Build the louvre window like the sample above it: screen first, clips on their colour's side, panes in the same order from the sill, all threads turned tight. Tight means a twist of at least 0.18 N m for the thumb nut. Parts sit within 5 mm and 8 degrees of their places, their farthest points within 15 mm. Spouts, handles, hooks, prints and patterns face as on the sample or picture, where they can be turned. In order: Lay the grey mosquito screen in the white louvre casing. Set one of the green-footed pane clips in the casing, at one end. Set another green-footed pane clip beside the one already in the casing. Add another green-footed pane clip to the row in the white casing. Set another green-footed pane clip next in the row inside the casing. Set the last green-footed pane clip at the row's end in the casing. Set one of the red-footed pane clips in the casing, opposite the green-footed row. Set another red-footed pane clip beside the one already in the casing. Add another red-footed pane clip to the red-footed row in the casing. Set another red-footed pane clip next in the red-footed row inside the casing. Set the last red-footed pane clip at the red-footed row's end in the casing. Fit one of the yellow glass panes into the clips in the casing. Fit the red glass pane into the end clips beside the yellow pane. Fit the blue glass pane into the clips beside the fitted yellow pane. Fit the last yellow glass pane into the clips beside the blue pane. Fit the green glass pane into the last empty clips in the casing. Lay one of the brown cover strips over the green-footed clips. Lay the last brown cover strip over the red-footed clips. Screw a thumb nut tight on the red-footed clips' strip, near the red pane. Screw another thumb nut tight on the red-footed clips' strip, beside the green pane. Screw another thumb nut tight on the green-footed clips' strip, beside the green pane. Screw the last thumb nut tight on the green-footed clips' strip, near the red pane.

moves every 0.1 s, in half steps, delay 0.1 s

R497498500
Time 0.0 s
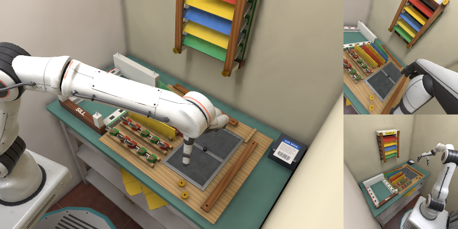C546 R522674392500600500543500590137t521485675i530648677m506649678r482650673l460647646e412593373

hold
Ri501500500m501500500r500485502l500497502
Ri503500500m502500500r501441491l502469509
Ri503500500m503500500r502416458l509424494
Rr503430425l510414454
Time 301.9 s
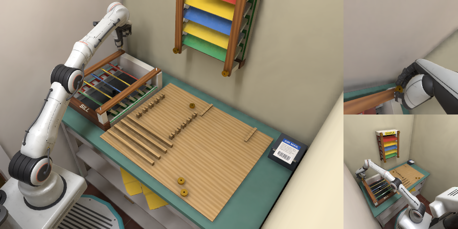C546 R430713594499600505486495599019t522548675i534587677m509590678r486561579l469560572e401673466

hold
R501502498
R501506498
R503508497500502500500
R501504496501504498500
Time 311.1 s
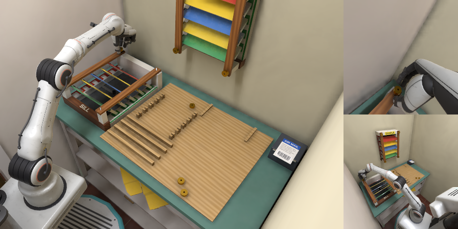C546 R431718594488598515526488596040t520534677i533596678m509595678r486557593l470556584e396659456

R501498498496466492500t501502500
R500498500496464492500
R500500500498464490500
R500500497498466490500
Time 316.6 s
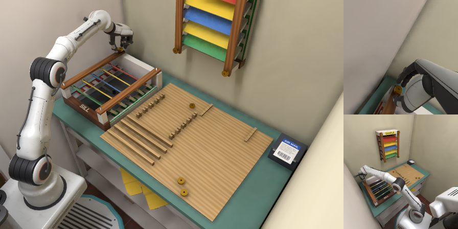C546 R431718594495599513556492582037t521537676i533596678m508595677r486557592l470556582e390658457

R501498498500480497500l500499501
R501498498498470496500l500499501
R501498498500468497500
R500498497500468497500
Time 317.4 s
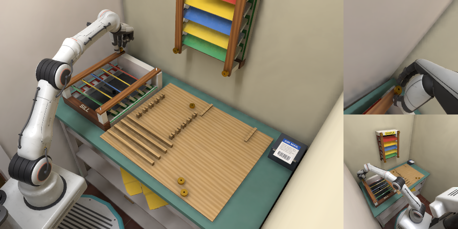C546 R430718594497599510520491597038t521537676i533596678m509596677r486557594l470555584e395661458

R500498497500468497500
R500500497498468499500
R501498498498468499500
R501498498500468497500
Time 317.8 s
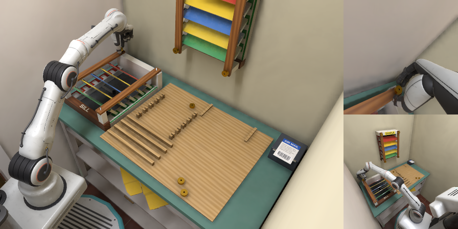C546 R430718594498600508492492599038t521537676i533596678m509596677r486557594l470555584e400668462

R501498498500468497500
R500498497498476499500
R501500496499488502500
hold
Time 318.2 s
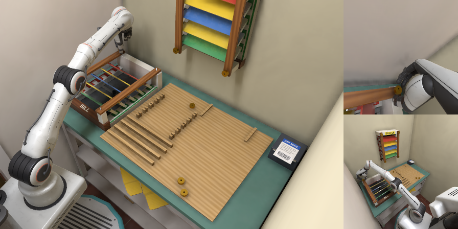C546 R430718594499600507472493596038t521537676i533596678m509596677r486557594l470555584e404677467

hold
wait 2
Ri500498499
R498498499t500507499i500495499m499497499r500501499l501500499
Rt500501500i500497500m500498500r500501500l501500500
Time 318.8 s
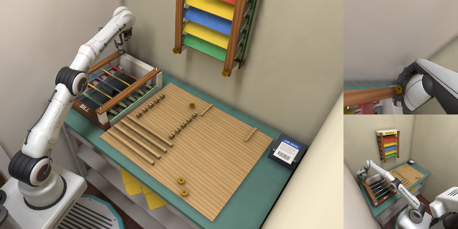C546 R431718594498600507472493596035t522538676i533593678m509596677r486557593l470555584e404677467

Rt500505499i500498500m500498500
Rt501515496i499493498m500493498r500500497l500501497
Rt500499500i500499500m500500501r499500500l500500501
Rt500503500i500497500m500498500r500500499l500500499
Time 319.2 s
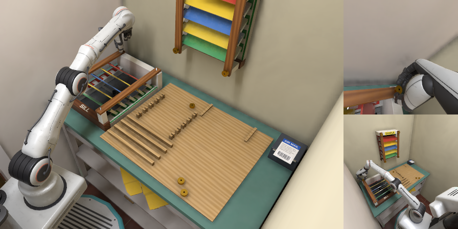C546 R431718594498600507472493596022t522546675i533588677m509590676r486557592l470556583e404677467

R500498497t501513496i499494498m500495498r500501497l500501497
Rt503527492i498486496m499487495r500500496l501501496
Rt502522493i499489497m499490496r500500496l501501496
R500496497500508500500t502520494r500500496l501501497
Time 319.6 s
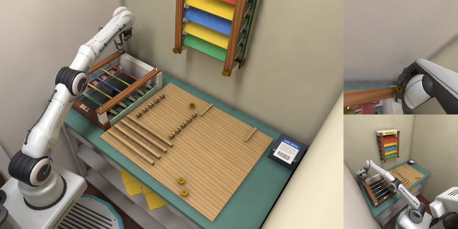C546 R431718594498600507472493596019t522548675i533587677m509589676r486558589l470557580e404677467

R498498499500524500500t502523492i498488496m500490496r500501496l500501497
R498498499502536501500r500501496l500501497
R500498497503538503500t503525492i498487496m500489497r499501496l500501497
R500498497503538503500r499501496l500501497
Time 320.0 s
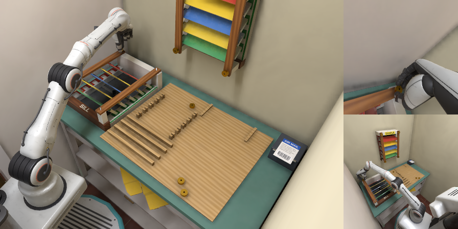C546 R430718594498600507491492599019t521548675i533586677m509588676r486558584l470558576e401669463

R500498497503538503500
R500498497503538503500t504525491m499488495r500502497l500501498
R501498498503538503500
R501498498502538504500
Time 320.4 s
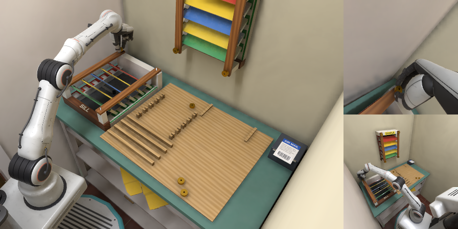C546 R430718594497599511524490597018t521548675i534586677m508588677r486560580l469560573e394660457

R503498497502538504500
R503496497502538504500
R503496497501538506500
R501496498499530504500
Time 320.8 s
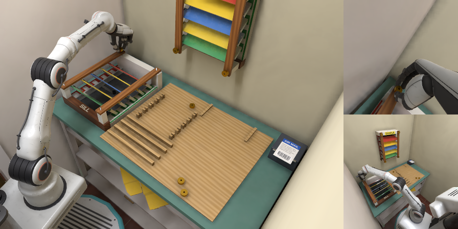C546 R430718594495599513551491586017t521548675i534586677m508587676r486560580l469560572e391658456

Ri497486495m500490496r499501499
hold
hold
Rt502513496i499493498m500495498
Rt501500500i501500500m500499500r501500500
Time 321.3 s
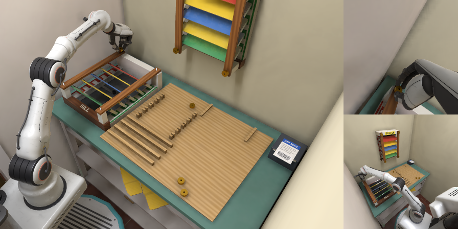C546 R430718594495599513556492582020t522546676i535587678m508588677r486561579l469560572e390658457

Rt500499500i500501500m500501500
Rt500499500i500502500m500502500
R503498497t500499500i499502500m500502500
Rt500498500i500503500m500503500r499500500
Rt499494500i499507500m500505500r499500504l501497503
Rt499492500m501504501r500498505l500498504
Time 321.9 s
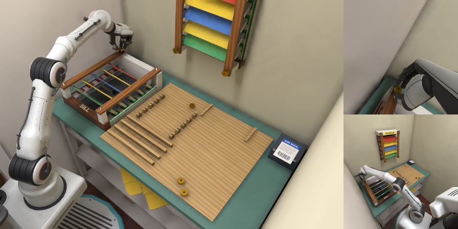C546 R431718594495599513556492582024t522544676i534589678m508590677r486561579l469560572e390658457

Rt500494501m501503501r500497510l501497508
Rm501502501l500499505
Rr500500505
Rr500500503l501500502
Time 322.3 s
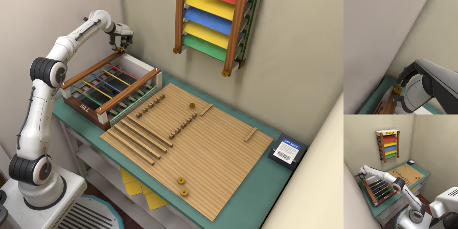C546 R431718594495599513556492582037t521537677i533595678m509595678r486557590l469556580e390658457

Rr500500503l501500502
Rl501500502
Rr500500502l500500503
R500498497501494498500
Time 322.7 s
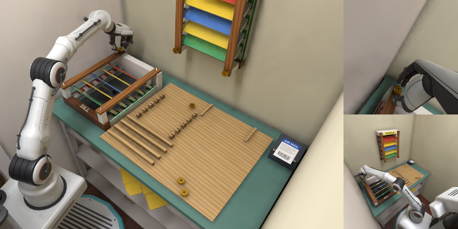C546 R431718594495599513556492582038t521537677i533596678m509595678r486558593l470556583e390658457

R498498499500480497500
R501498498500470497500l501499501
R501498498500466497500
R501498498500468497500
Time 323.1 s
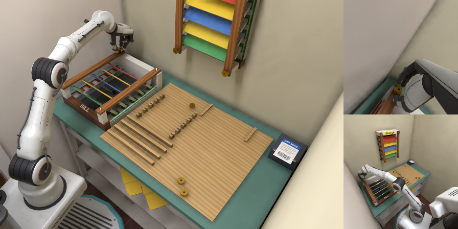C546 R430718594496599511539491592038t521537677i533596678m509595678r486557594l470555585e392659457

R500498497500468497500
R503496497500466497500
R501498498500466497500
R501498498500468497500
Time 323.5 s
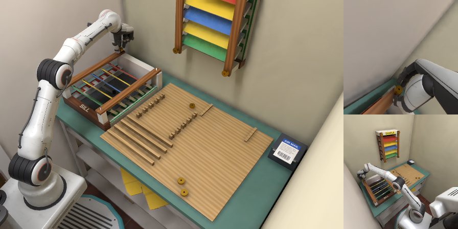C546 R430718594497599510517491598038t521537677i533596678m509595678r486557594l470555585e395661458

R500498497500468497500
R500498497500468497500
R500498497500468497500
R501498498498468499500
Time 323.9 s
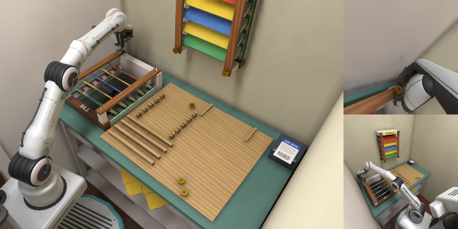C546 R430718594498600508492492599038t521537677i533596678m509595678r486557594l470555585e399666461

R501500498498468499500
R500500497498476499500
R500498497500488500500
hold
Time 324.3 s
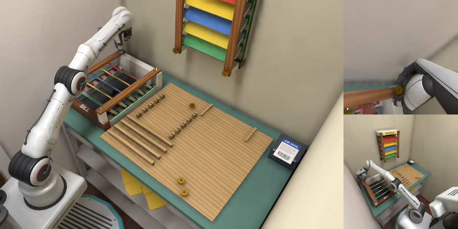C546 R430718594498600507472493596038t521537677i533596678m509595678r486557594l470555585e404676467

hold
hold
R501498496t500503500i500498500m500498500
Rt500505499i500499500l500500499
Rt501516497i499494499m500493498r500500497l500501497
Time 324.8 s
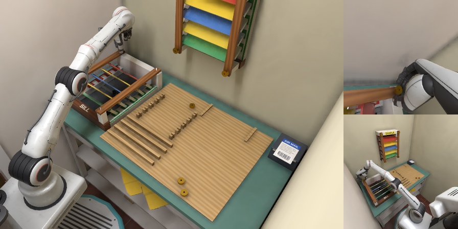C546 R431718594498600507472493596035t521538677i533595678m509594678r486557594l470555585e404676467

Rt500504500i500497500m500496500r500499500l500501500
Rt500501501i500497501m500496501r500500501l500500501
Rt499494501i501498501m500502501
Ri500496500
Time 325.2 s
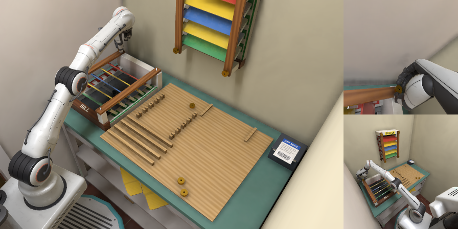C546 R431718594498600507472493596025t522545676i533591678m509590678r486557593l470556584e404676467

Ri500494500
Ri500494500
Rt501509499i500496499m500496499r500500499l500500499
Rt502523494i498491496m499489496r500500496l501501497
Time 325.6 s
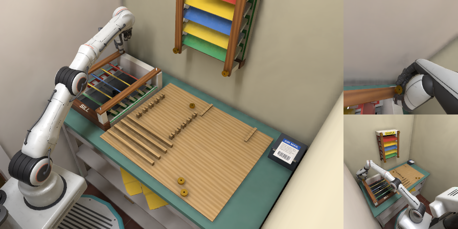C546 R430718594498600507472493596028t521541676i534587679m509592678r486557594l470555585e404676467

Rt504534488i497485493m499484493l501501496
Rt503529489m499486494r500500496l501501496
R500496497500504500500t502522493i498487496m500489496r500500496l501501496
R500496497500516500500t502520493i498488496r500500496
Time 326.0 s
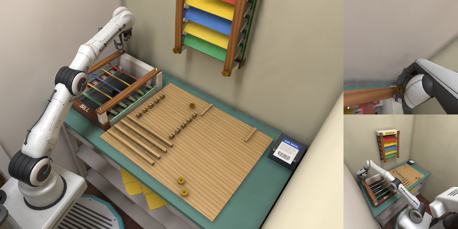C546 R430718594498600507472493596018t522548675i534586677m509589677r486557590l470556581e404676467

R500496497500530500500r500501496l500501497
R501496496502538501500t502521493i498488496r499501496l500501497
R501496496503540503500t503524491i497486495m499487495r499501496l500501497
R501496496505538504500t503528490i497484495m499485494r499501496l500501497
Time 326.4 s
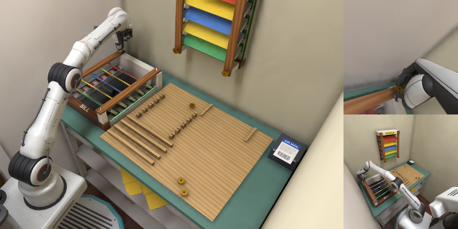C546 R430718594498600507491493599019t521548675i534586677m509589677r486558585l470558577e400668462

R501496496505538504500t504531488i497483494m499483493r500501497l500501497
R501496496503538503500r500502497
R503496497502538504500i497482493
R503496497502538504500r499502499l500500499
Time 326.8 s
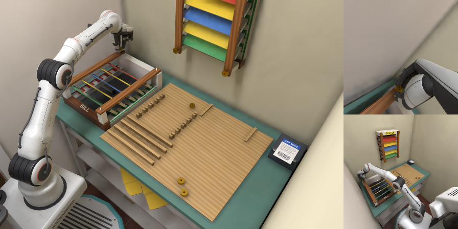C546 R430718594497599510521491597018t521549675i534586678m509589677r486559581l469559573e395660457

R504496495502538504500
R504496495502538504500
R503494497501536506500
R503494497500522503500
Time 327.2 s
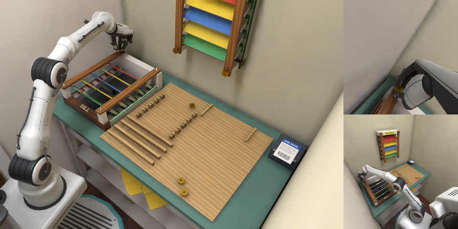C546 R430718594495599513551491585017t521549675i535585678m509588677r485561580l469559572e390658456

hold
hold
Rt502523492i496487496m500489496
Rt501508498i499496499m500496499
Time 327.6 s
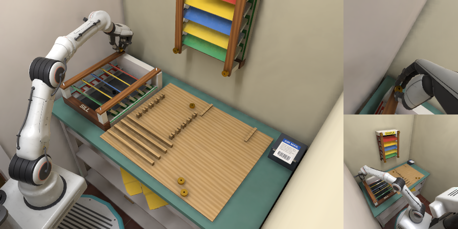C546 R430718594495599513557492582017t521548675i535585678m509588677r485561580l469559572e390658456

Rt500499500i500501500m500501500
R504496495500500500500t500499500
Rt500499499i500502499m500502499
Rt499499500i500502500m500502500
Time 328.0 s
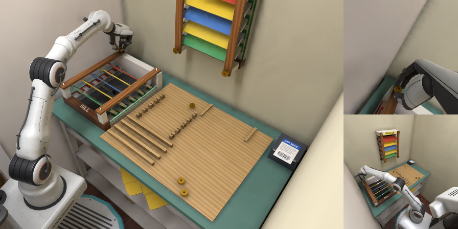C546 R431718594496599513557492582022t522546676i535587678m509589677r485561580l469559572e390658456

R500498497t499495500i500507500m500506500r500499502l500499502
Rt499492501i499508500m500505501r500498506
Rr500498505l501497507
Ri499502500r500498509l501499504
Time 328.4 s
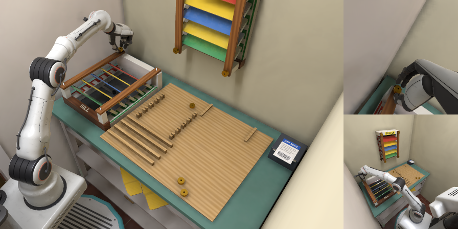C546 R431718594496599513557492582032t521541676i535594678m509594677r485559582l468558574e390658456

Rl501498507
Rr500499506l501499506
Rl501498504
Rr500500502l501500502
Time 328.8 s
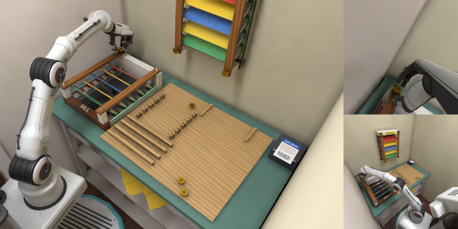C546 R431718594496599513556492582037t521537676i534596678m509595678r486557591l469556582e390658456

Rl501500501
Rt501503500i499498500m500498500r500500501
Rt501504500m500499500
Rt502515497i499493499m500494498r500500498l500501498
Rt500501500i501500500m501500500r500500501l500500501
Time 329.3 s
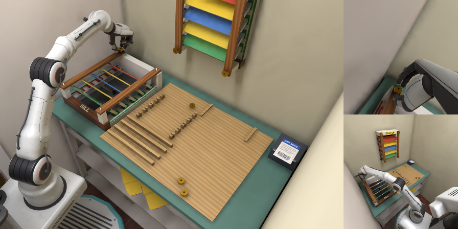C546 R431718594495599513556492582033t521540676i533594678m509594678r486557593l470555584e390658456

Rt501510498i500495499m500494499r500500498l500500499
Rt501511497i499494499m500494499r500500496l501501496
R501498498500498500500t501509498i499494499m499495499l502501496
R503496500505488504500t499492502i500503501m500504502r500500503l501500502
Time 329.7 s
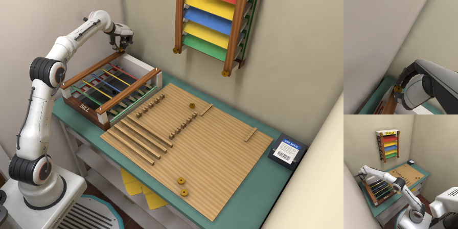C546 R430718594495599513556492582021t522547675i533589677m509589677r486557590l470556581e390658456

R506496499508480509500t499491502r500500503l500500502
R508496499510476510500t499491502i501504501m501505502r500500503l500500503
R506496502509476508500t500497500i500501500m500501500r500500501l500500502
R495496509506486505500t500501500
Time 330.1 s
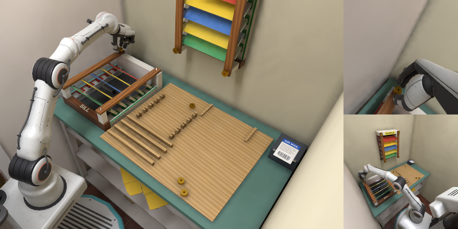C546 R431717595488598516544490589034t521538677i534593678m509593679r486557593l470556583e393658455

R485498519
R486498527502500501500t500502500
R498496532
R512498530t501505499
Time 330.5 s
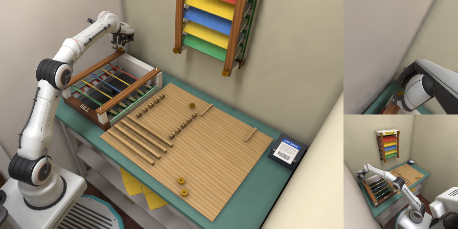C546 R429717601486597517540489591036t522535678i533592678m509593678r486557594l470556585e395663460

R524498527t500507498
R536498516t498509498
R543498501t495508498
R541498482t492504499
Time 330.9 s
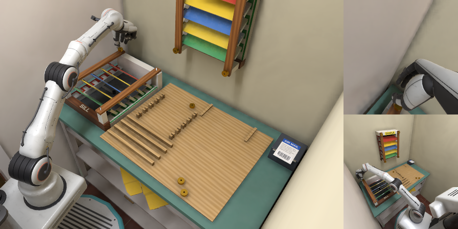C546 R434717605486597518540490591026t527546676i533592678m509593678r486557594l470556585e398670465

R534496468t491499500
R517498463t493494501
R504502460t494492502
R489504463t496490502
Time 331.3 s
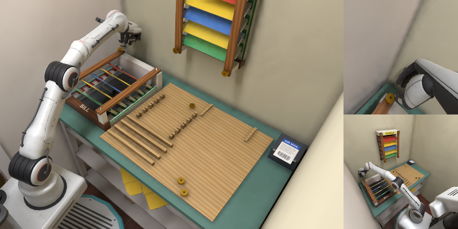C546 R438717598486597518540489591026t518545676i533592678m509593678r486557594l470556585e399664459

R479498472t501495501
R469496485t504498500
R467498494500496500500t504497500i500502500m500502500
R477502494498484496500t503497500i500503500m500503500
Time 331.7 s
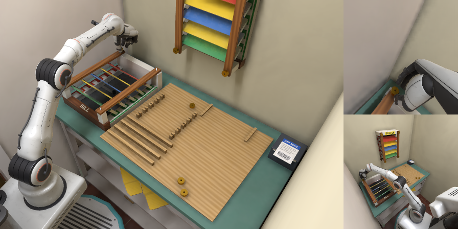C546 R433717595486597519540488591032t519540676i533592678m509593678r486557594l470556585e396659455

R489502491496472492500
R496500492498466490500
R498500496498464490500
R500498500498464490500
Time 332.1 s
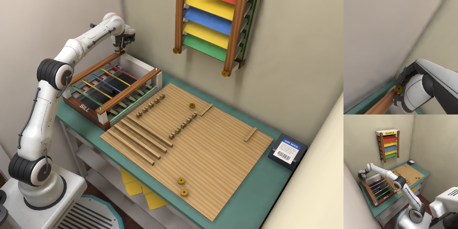C546 R431718594489598514519488597037t522537676i533595678m509596678r486557594l470556585e396659455

R500498500498464490500
R498498499496464492500
R498498499496466492500
R500500500498466490500
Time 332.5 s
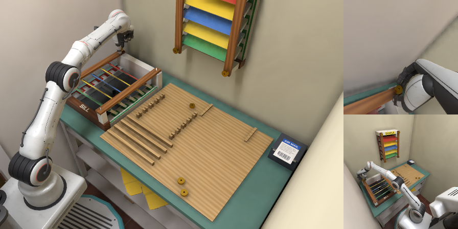C546 R430718594494599509491490599037t522537676i533595678m509596678r486557594l470556585e400666461

R498498499498468490500
R500500497498480496500
hold
hold
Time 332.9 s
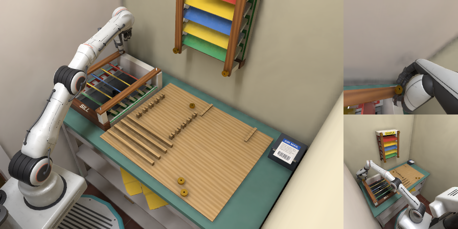C546 R431718594498600507472493596037t522537676i533595678m509596678r486557594l470556585e404675466

hold
hold
R498498499t500501500m500499500
R500496500t500508498i500497499m500496498r500500498l501500499
Rt500502500i500498500m500497500r500500501l501500500
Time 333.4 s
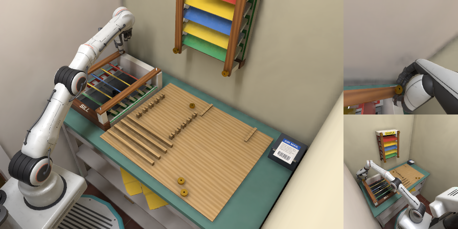C546 R430718594498600507472493596036t522538676i533595678m509595678r486557594l470556585e404675466

Rt500503500i500496500m500495500r500500501
hold
Rt500502500i500496500m500495500
R498498499t500503500i500496500m500495500
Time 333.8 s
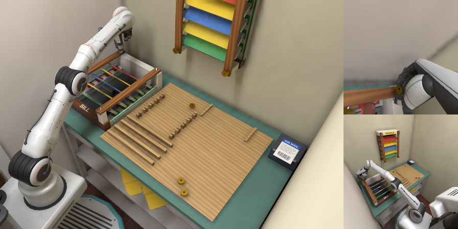C546 R431718594498600507472493596027t522542676i533591678m509590678r486557594l470556585e404676467

Ri500496500m500499500
Rt500503500i500495500m500501499
Rt500504499i500498499m500496498r500500499
Rt501516495i499492497m500489496r500501496l500500497
R501498496500502500500t502524492i498489496m499485495r500500496
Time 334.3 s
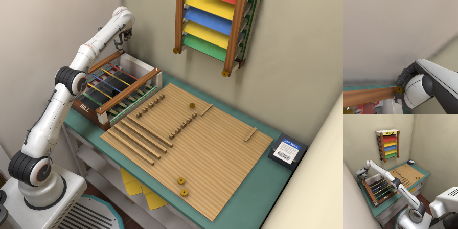C546 R430718594498600507472493596021t522545676i534587678m509587677r486557593l470556584e404676467

R501498496500516500500m499487495r500500496l501500496
R498498496500530500500t502523492i498488496m499486494r500500496l501501496
R498496496502536501500t502527491i498486496m500485494r500500496
R499496494503540503500t503530489i497484495m500483493r500501496l501501497
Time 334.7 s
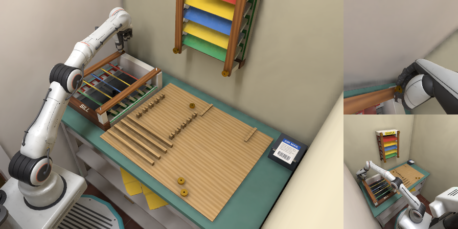C546 R430718594498600507487493599018t522547675i534587677m508586677r486557588l470557579e401670464

R501496496503540503500t503532488i497484494r500501496l500501497
R501496496503538503500t503531488m499482492r500501496l500501497
R501496496502538504500t502531488r500501496l500501497
R500496497502538504500
